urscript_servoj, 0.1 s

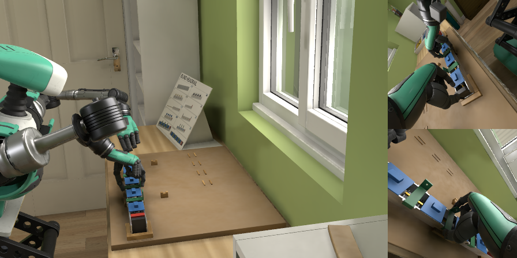R joints 130 13 -109 125 62 -89 112, 434 30 65, 11 -15 -98, 99 1 11, 32, tips 14 14 124, 15 76 125, 6 45 62, -10 43 56, -22 42 51. L joints 128 87 -107 125 120 -64 -60, 430 230 101, 15 -1 -99, -2 100 -1, 9, tips 15 -29 125, 15 -63 126, 7 -43 75, -10 -40 66, -21 -39 60. Torso joints 122. Base. Camera 395 -1399 686, 16 94 -30, 98 -18 -4
servoj([2.2621, 0.2184, -1.9068, 2.1846, 1.0836, -1.5583, 1.9567]) # right
rq_move(171) # right
set_thumb([0.014, 0.014, 0.124]) # right
set_index([0.015, 0.076, 0.125]) # right
set_middle([0.006, 0.045, 0.062]) # right
set_ring([-0.010, 0.043, 0.056]) # right
set_little([-0.022, 0.042, 0.051]) # right
servoj([2.2369, 1.5255, -1.8695, 2.1805, 2.0881, -1.1204, -1.0457]) # left
rq_move(231) # left
set_thumb([0.015, -0.029, 0.125]) # left
set_index([0.015, -0.063, 0.126]) # left
set_middle([0.007, -0.043, 0.075]) # left
set_ring([-0.010, -0.040, 0.066]) # left
set_little([-0.021, -0.039, 0.060]) # left
set_torso([0.122])
set_base([0.000, 0.000, 0.0000])

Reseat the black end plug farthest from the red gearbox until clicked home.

servoj([2.2592, 0.2177, -1.9079, 2.1826, 1.0812, -1.5583, 1.9579]) # right
rq_move(210) # right
set_thumb([0.016, 0.036, 0.121]) # right
set_index([0.017, 0.056, 0.121]) # right
set_little([-0.021, 0.041, 0.052]) # right
servoj([2.2307, 1.5235, -1.8732, 2.1754, 2.0863, -1.1152, -1.0527]) # left
set_thumb([0.015, -0.030, 0.124]) # left
set_index([0.015, -0.064, 0.126]) # left
set_middle([0.007, -0.043, 0.074]) # left
